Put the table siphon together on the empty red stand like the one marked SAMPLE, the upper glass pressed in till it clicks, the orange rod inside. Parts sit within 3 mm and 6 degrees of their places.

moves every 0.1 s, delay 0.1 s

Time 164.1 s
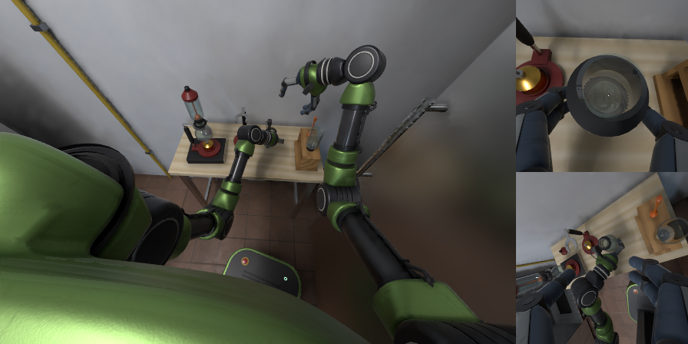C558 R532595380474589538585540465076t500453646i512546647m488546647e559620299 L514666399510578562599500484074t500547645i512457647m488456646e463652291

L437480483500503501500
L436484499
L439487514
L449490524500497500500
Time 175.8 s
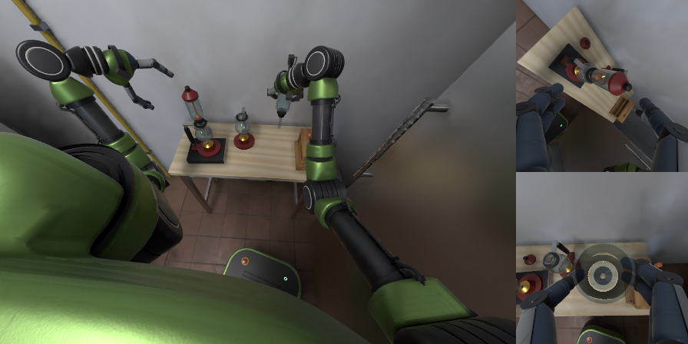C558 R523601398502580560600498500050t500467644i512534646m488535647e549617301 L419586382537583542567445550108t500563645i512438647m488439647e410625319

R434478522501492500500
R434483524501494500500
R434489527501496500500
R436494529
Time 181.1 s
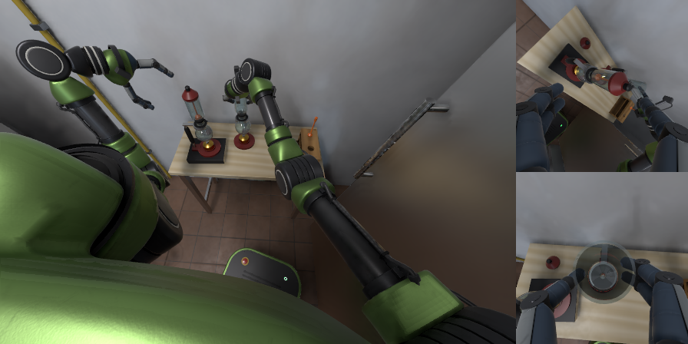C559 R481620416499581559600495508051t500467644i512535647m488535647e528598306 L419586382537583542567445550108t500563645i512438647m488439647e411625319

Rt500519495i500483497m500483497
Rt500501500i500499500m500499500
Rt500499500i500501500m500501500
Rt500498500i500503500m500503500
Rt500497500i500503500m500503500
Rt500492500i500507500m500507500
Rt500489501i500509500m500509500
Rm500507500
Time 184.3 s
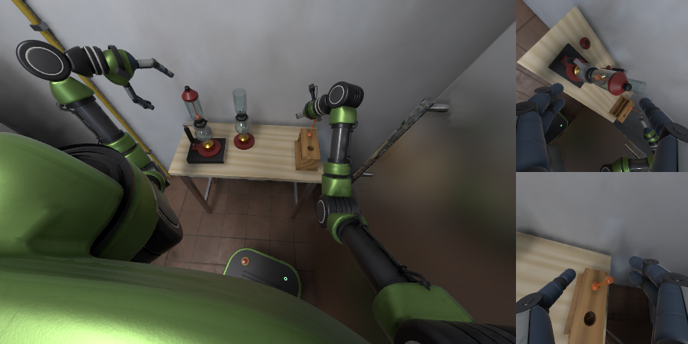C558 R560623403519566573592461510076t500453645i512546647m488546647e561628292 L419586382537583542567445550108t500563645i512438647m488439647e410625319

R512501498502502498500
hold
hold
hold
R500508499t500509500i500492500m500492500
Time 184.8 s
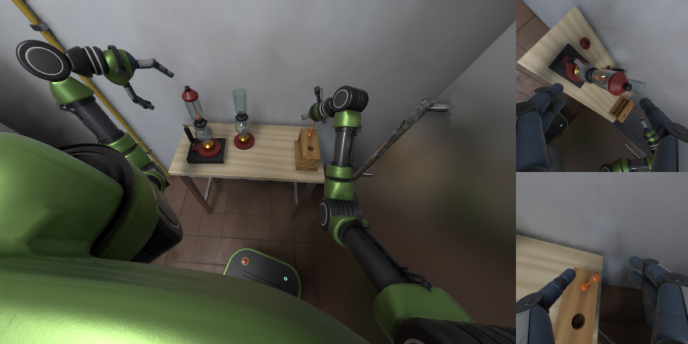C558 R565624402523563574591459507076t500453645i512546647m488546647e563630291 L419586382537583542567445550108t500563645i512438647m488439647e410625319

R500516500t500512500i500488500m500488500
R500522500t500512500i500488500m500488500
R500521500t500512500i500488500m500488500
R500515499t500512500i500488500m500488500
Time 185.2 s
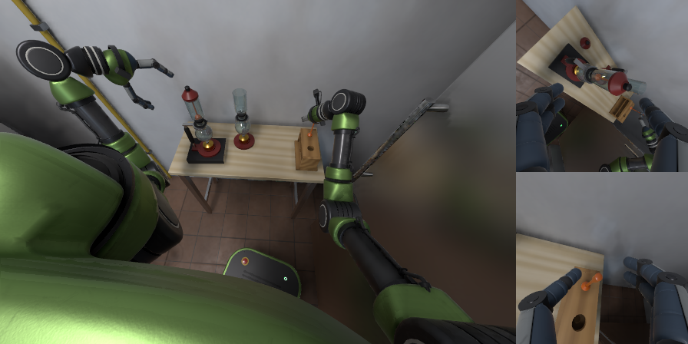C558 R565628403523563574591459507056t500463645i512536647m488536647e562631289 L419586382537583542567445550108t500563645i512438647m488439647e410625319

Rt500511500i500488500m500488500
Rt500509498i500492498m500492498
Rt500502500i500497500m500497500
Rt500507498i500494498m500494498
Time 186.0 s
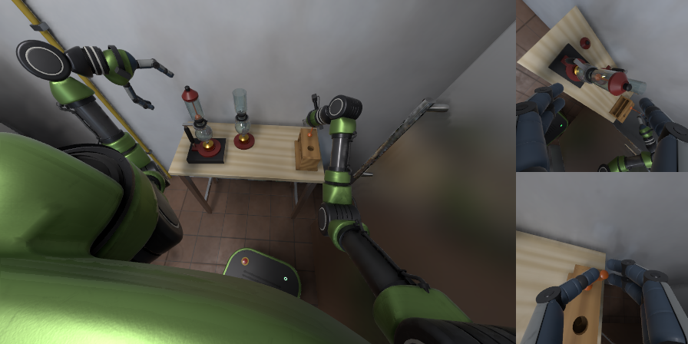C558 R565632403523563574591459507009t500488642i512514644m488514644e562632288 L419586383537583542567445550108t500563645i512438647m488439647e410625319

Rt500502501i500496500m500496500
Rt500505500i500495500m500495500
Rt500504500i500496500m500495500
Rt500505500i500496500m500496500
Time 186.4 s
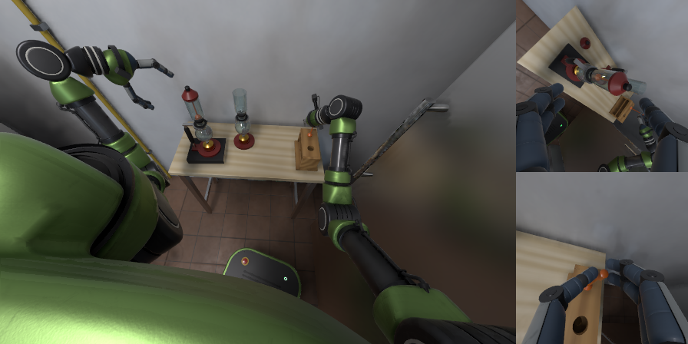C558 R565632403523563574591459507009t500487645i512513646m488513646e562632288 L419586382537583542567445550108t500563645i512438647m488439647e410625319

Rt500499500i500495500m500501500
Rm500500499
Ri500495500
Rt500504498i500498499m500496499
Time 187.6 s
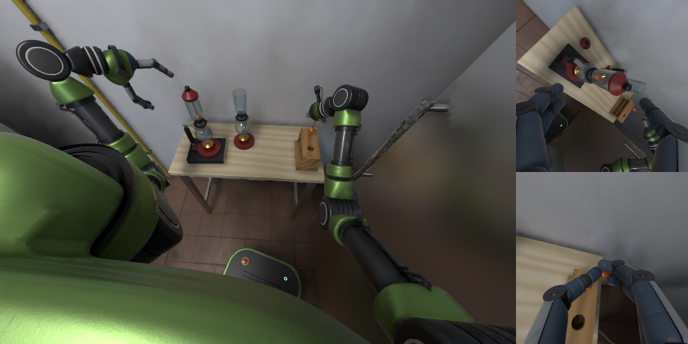C558 R565622403523563574591459507000t500491644i512503645m488513647e562628292 L419586382537583542567445550108t500563645i512438647m488439647e410625319

R468455508500503500500
R458454511
R451454513
R448454514500499500500
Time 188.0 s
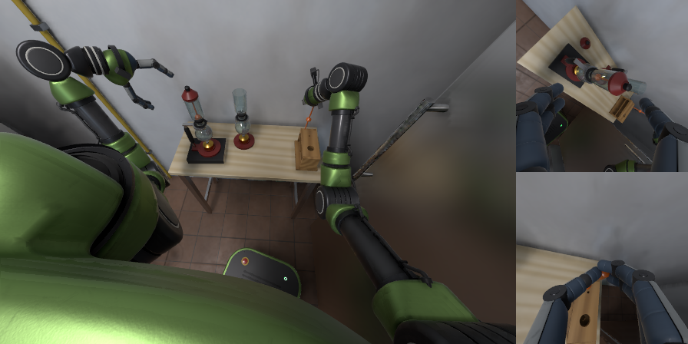C558 R557608405525563573591458505000t500491644i512502644m488513647e558621299 L418586382537583542567445550108t500563645i512438647m488439647e410625319

R447454513500498500500
R446453512501497500500
R446453511501496500500
R447452510501495500500m500490496
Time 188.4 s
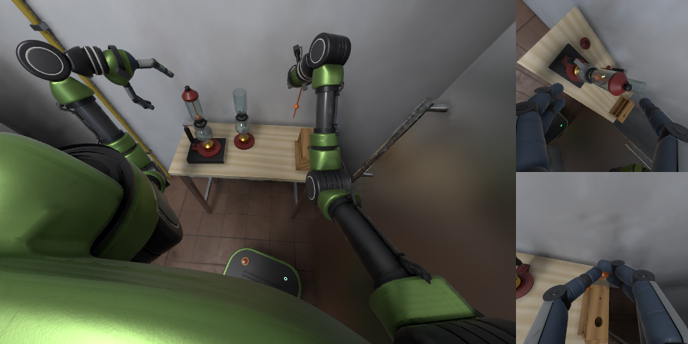C559 R540594410524563573591458506000t500491644i512502644m488513647e549609306 L419586382537583542567445550108t500563645i512438647m488439647e410625319

R448452507500493500500
R448451505500492500500
R448452501500490500500
R446454499500488501500
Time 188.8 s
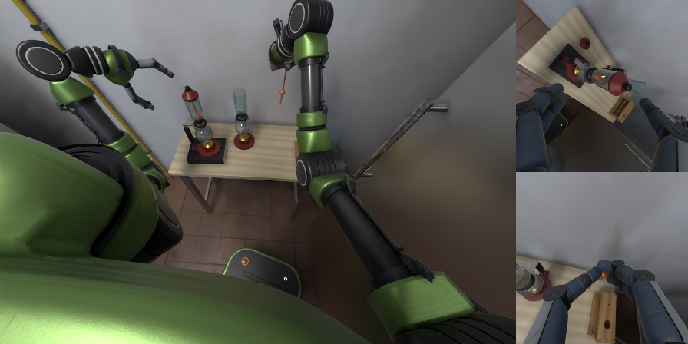C559 R523579413520563575590458512000t500491644i512502644m488513647e540595311 L419586382537583542567445550108t500563645i512438647m488439647e410625319

R442460498500487501500
R438469499500487501500
R435479501501489500500
R433488504501491500500
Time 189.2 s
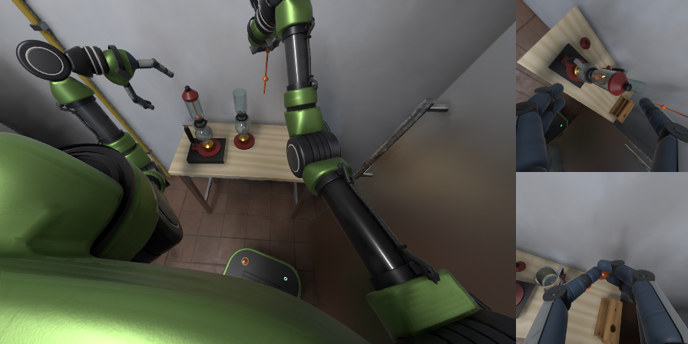C558 R505566414510564577588458523000t500491644i512502644m488513647e532582314 L419586382537583542567445550108t500563645i512438647m488439647e410625319

R438495506501493500500
R448498506500495500500
R466500503
hold
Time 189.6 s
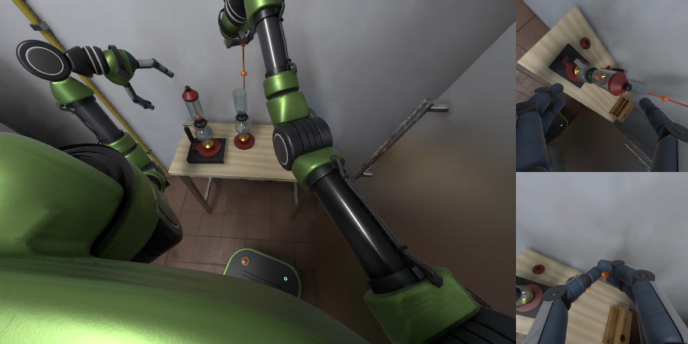C559 R485564416504563577585458530000t500491644i512502644m488513647e524571312 L419586382537583542567445550108t500563645i512438647m488439647e411625319

R495499499501499501500
hold
hold
hold
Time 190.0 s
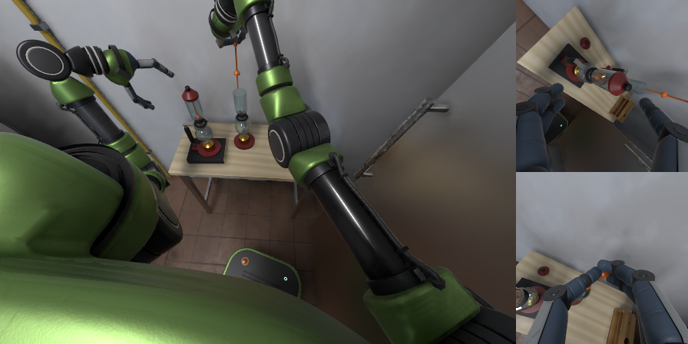C559 R481564417502563577585458531000t500491644i512502644m488513647e522568312 L419586382537583542567445550108t500563645i512438647m488439647e411625319

R499504496501500497500
R498511495502500495500
R498526495t500504499m500489496
R500539496501500497500
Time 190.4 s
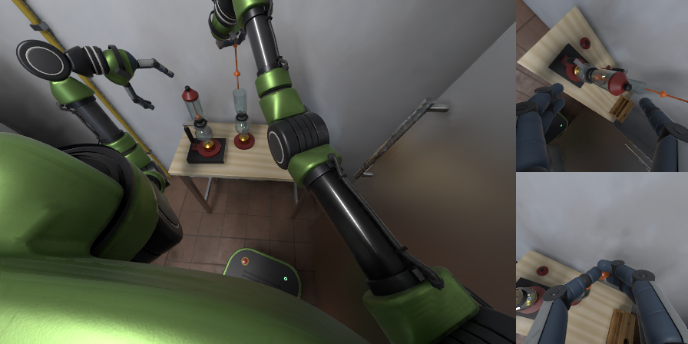C559 R480565416503563578584456531000t500491644i512502644m488513647e521570311 L419586382537583542567445550108t500563645i512438647m488439647e411625319

R501551497
R502555498
R501551498t500506497i500499500
R501544498
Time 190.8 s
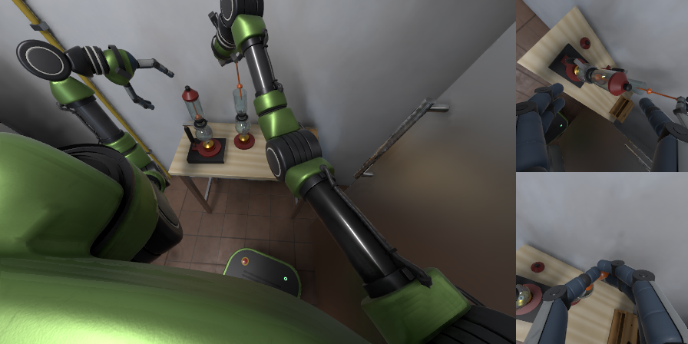C559 R480579416505562578583454531000t500490645i512502644m488511646e521581309 L419586382537583542567445550108t500563645i512438647m488439647e411625319

R501529498
hold
hold
R501500498
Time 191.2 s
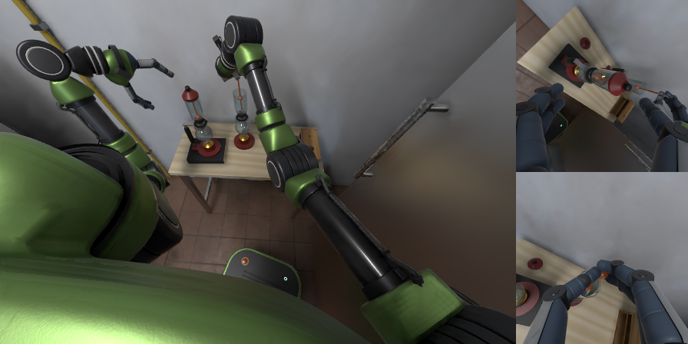C559 R480590416505562578583454531000t500490645i512502644m488511646e522589308 L419586382537583542567445550108t500563645i512438647m488439647e411625319

hold
hold
R501501498500500501500 Lt500491500i500508500m500508500
R501503498501500503500 Lt500487500i500512500m500512500
R502508498 Lt500488500i500512500m500512500
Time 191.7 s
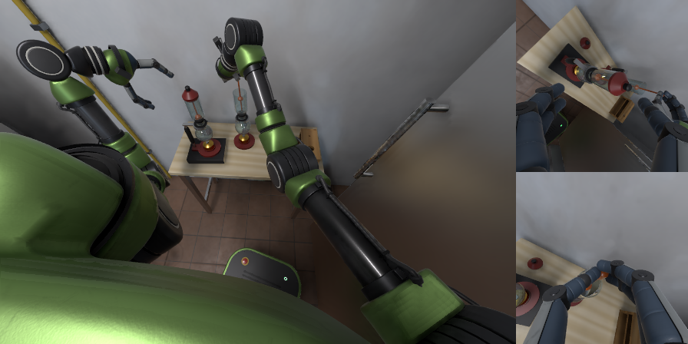C558 R480591416505562578583454531000t500490645i512502644m488511646e522590308 L419586382537583542567445550100t500559645i512442647m488442647e411625319

R502512498 Lt500488500i500511500m500512500
R502518498 Lt500487500i500512500m500512500
R501523498 Lt500488500i500512500m500512500
R501528498 Lt500488500i500512500m500512500
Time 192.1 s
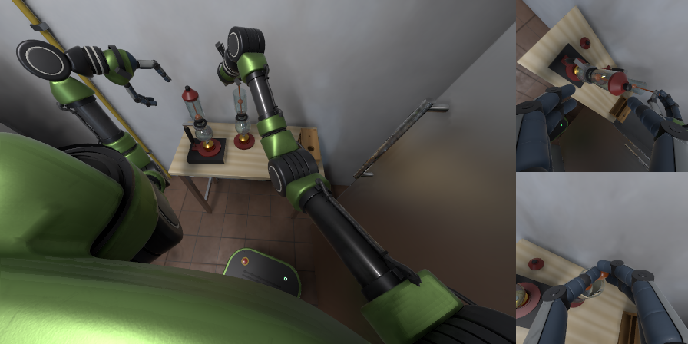C558 R480595416503561579584456531000t500490645i512502644m488511646e523593307 L419586382537583542567445550069t500543645i512456647m488457647e411625319

R500531498 Lt500488500i500512500m500512500
R500527498 Lt500488500i500512500m500512500
R501521498 Lt500490500i500512500m500511500
R501512498 Lt500495499i500505499m500505499
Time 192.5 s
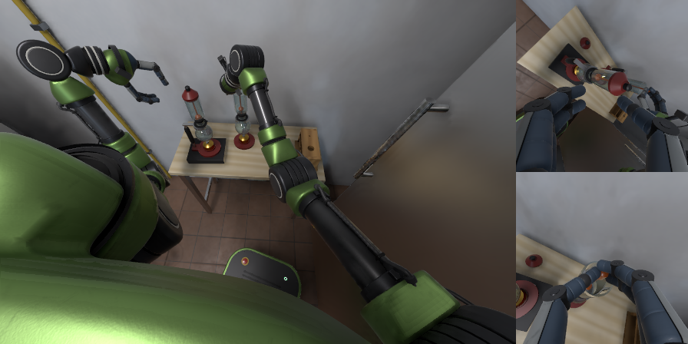C559 R480604416504561579584456531000t500490645i512502644m488511646e524599305 L419586382537583542567445550041t500529645i512470647m488471647e411625319

Lt500498500i500503500m500503500
Lt500496499i500504499m500504499
Lt500488497i500510498m500509498
Lt500498500i500502500m500502500
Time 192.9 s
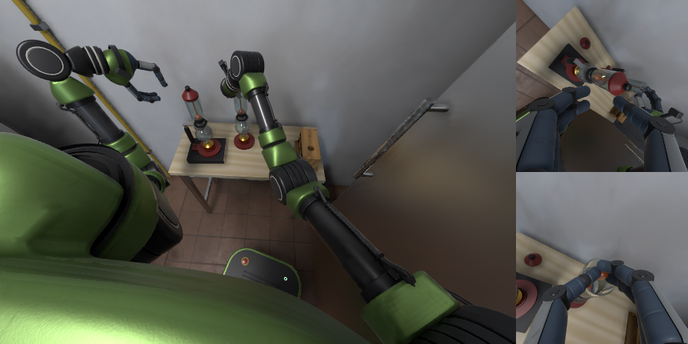C558 R480607416503561579584456531000t500490645i512502644m488511646e524601304 L419586382537583542567445550030t500523645i512476646m488477646e411625319

Lt500503501m500499501
Rt500504499m500492497
Rt500501500m500497499
Rt500499500i500501500m500501500 Lm500499500
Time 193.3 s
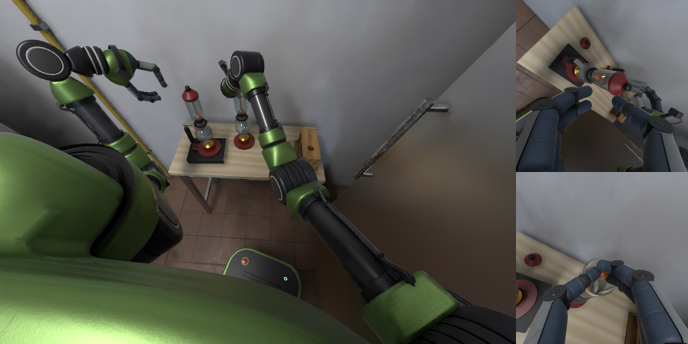C558 R480607416503561579584456531000t500490645i512502644m488511646e524601304 L419586382537583542567445550028t500523645i512478646m488478647e411625319

Rt500498500i500503500m500502500
Rt500497499i500504500m500503499
Rt500496500i500505501m500504500
Rt500493500i500512502m500507500
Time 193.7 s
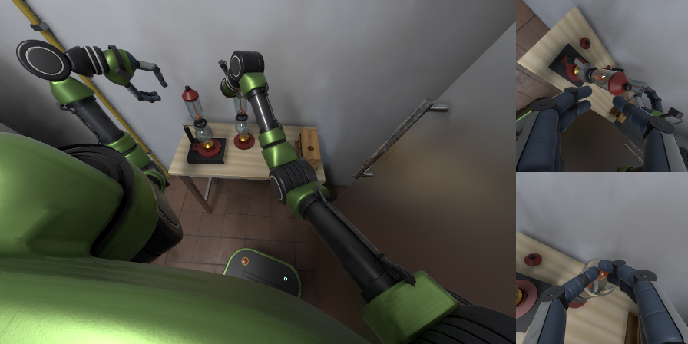C558 R480607416503561579584456531005t500487645i512504644m488514646e524601304 L419586382537583542567445550029t500524645i512478646m488477646e411625319

Ri500512502m500504500
Ri500510502m500502500
hold
R500498498t500498500 L500500501
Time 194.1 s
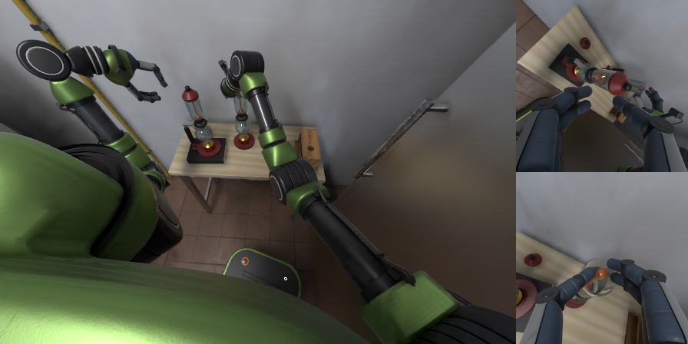C558 R480607416503561579584456531019t500482645i512516646m488519646e524601304 L419586382537583542567445550029t500524645i512478646m488477646e411625319

R500488497t500498501i500502500 L499507513503504502500
R501478494t500498501 L497515528506508505500
R508474491498504503500 L495523542510513508500
R517478487496508507500 L494527550512516511500
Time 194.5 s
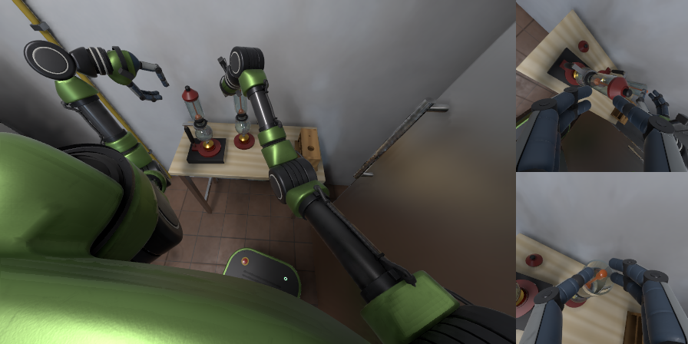C558 R480603415503561579584456531022t500480646i512518646m488519646e524600304 L418588388537582543571445544029t500524645i512478646m488477646e411625320

R532481480493512511500t500501500 L492530555513517512500
R544482473492514514500 L491533558513518513500
R552482467491515515500 L491536560513518513500
R555484465490515516500 L492539560513519513500
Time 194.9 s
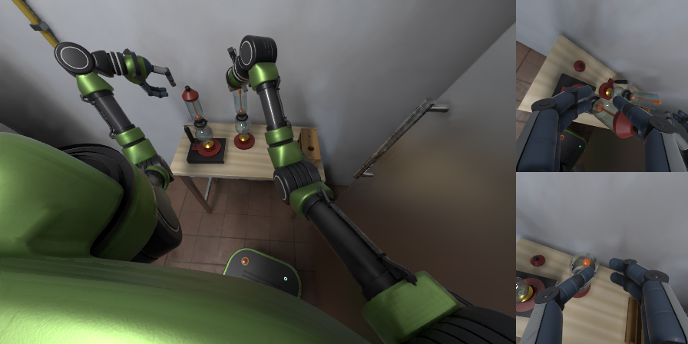C559 R490597409505567574592468522021t500480646i512519646m488519646e527602304 L415598405535581546584450523029t500524645i512478646m488477646e414623323

R552488465490515516500 L493543557514519514500
R547492467489515517500 L495546554514519514500
R542496469489514517500 L497549548513519514500
R538499472489514517500 L500551542513519513500
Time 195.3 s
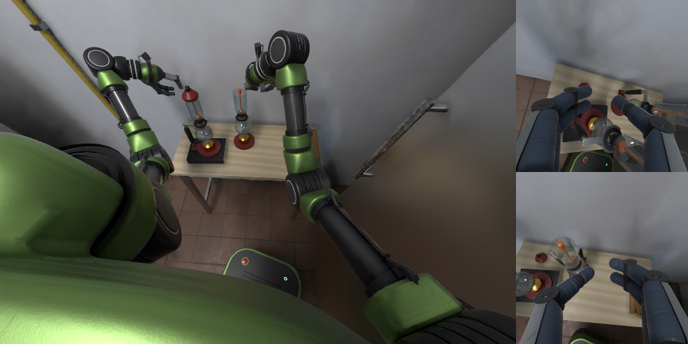C559 R505594398504575566599487509021t500481646i512519646m488519646e535609304 L413612424534579551592461498029t500524645i512478646m488477646e415617330

R534502474489514517500 L504554533513519513500
R531502476489514517500 L507556526513519513500
R528503478488513518500 L511558517513519514500
R527502480489512518500 L515559510513519514500
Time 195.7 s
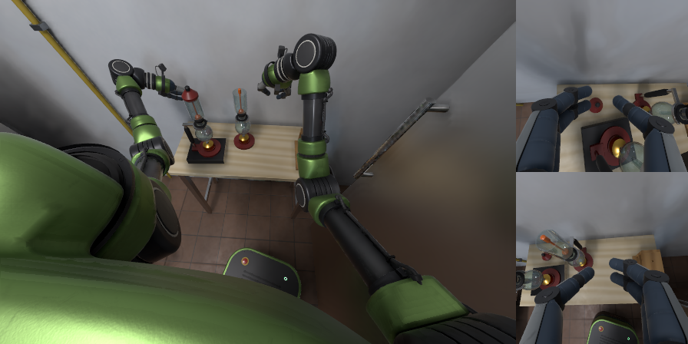C559 R516594390498583556600506495021t500481646i512519646m488519646e543614302 L414629435535577554594476474029t500524645i512478646m488477646e416612334

R525502482489512518500 L517560503513519514500
R525502484489512518500 L519559498512519514500
R525500485488512518500 L519557494512519514500
R526499485488511518500 L519553491512519514500
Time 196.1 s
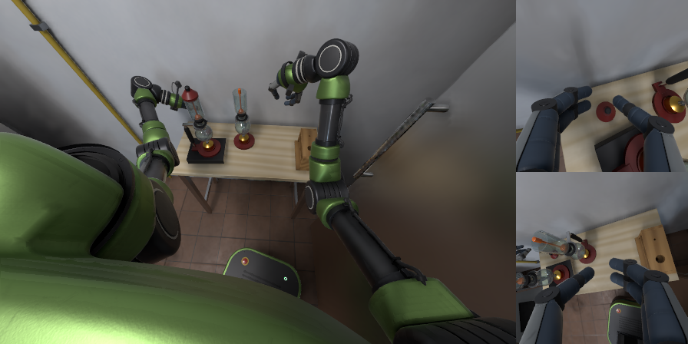C559 R523595385488588547595524480021t500481646i512519646m488519646e550617301 L419648437535574557588495453029t500524645i512478646m488477646e420614335

R526498486490510517500 L518549489512519513500
R524498487492508515500 L517542489512519513500
R518498490494505510500 L513532490511517512500
L509521493510515511500
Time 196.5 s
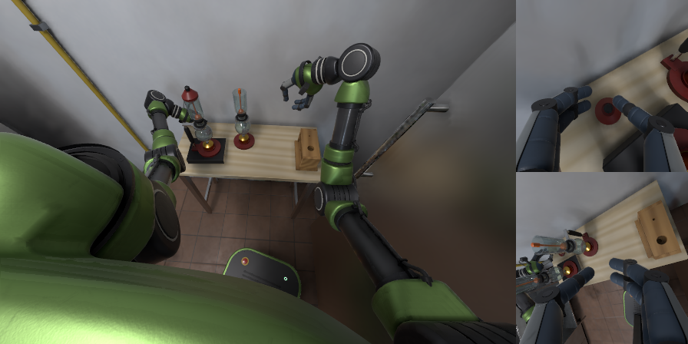C559 R531595381477589539587537467021t500481646i512519646m488519646e558619300 L424664434537572560576514436029t500524645i512478646m488477646e424619333

R504499497498501502500 L505511495506510508500
hold
L501501498501502502500
hold
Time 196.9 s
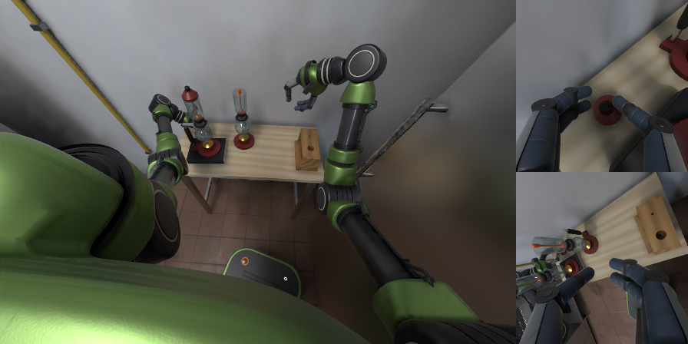C559 R532595380474589537585539465021t500481646i512519646m488519646e560619299 L425668433537571560567525430029t500524645i512478646m488477646e426621332

hold
hold
L501506498
R500499498 L501514498
L501519497
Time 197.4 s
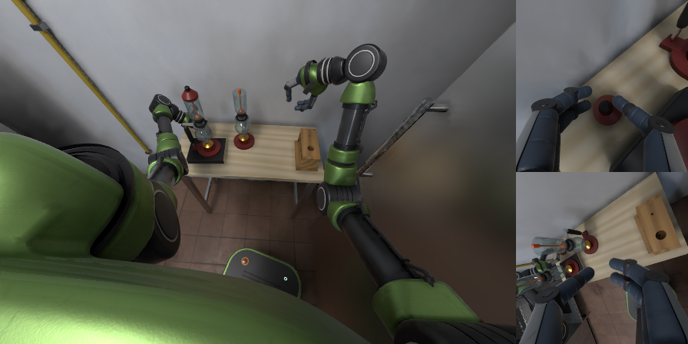C559 R532595380474589537585539465021t500481646i512519646m488519646e560619300 L425669433537571560567525430029t500524645i512478646m488477646e426621332

L501518498
L501512498
hold
hold
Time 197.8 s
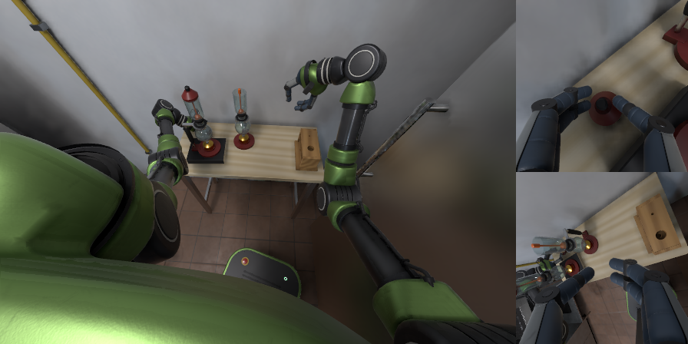C559 R532595380474589537585539465021t500481646i512519646m488519646e560619300 L426675433537571560567525430029t500524645i512478646m488477646e426621332

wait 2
Lt500496500i500504500m500505500
hold
Lt500496500i500504500m500505500
Lt500496500i500504500m500505500
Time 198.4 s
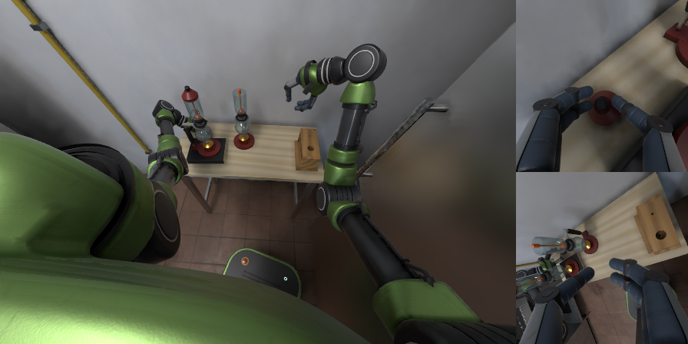C559 R532595380474589537585539465021t500481646i512519646m488519646e560619300 L426675433537571560567525430024t500521645i512480646m488480647e426621332

Lt500496500i500504500m500505500
Lt500496500i500504500m500505500
Lt500496500i500504500m500505500
Lt500496500i500504500m500505500
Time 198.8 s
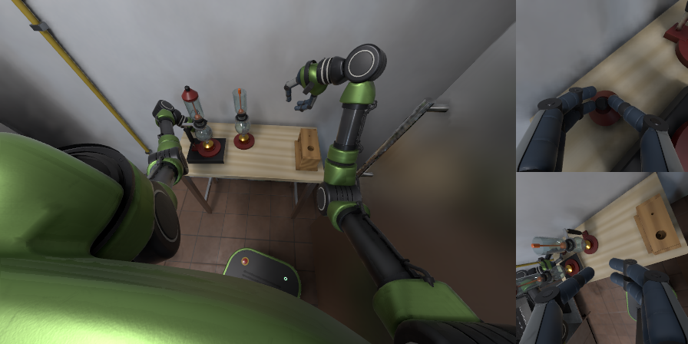C559 R532595380474589537585539465021t500481646i512519646m488519646e560619300 L426675433537571560567525430015t500517645i512484646m488486647e426621332

Lt500501500i500504500m500500499
Li500505500m500500499
Li500505500
Li500505500
